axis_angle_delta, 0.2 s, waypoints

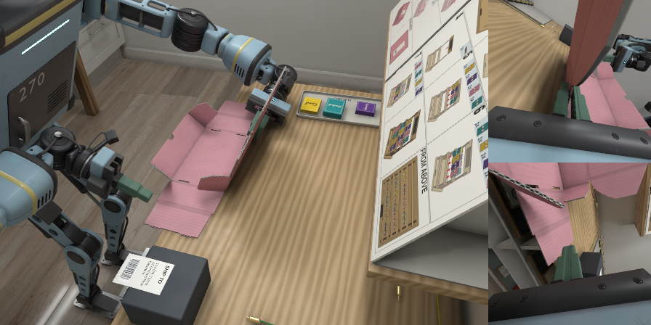R 462 -209 59, 91 -3 -42, 42 -1 91, 0. L 624 77 38, -15 -97 -17, -94 9 32, 7. Base. Camera 838 -690 682, -22 69 -69, 96 27 -3

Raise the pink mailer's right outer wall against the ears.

right position: 0.1 0.0 0.0; rotation: -0.93 0.28 -0.24 0.1
left position: 0.0 0.0 0.0; rotation: -0.14 -0.99 0.01 0.5; gripper: 0.0
base: 0.0 0.0 0.0
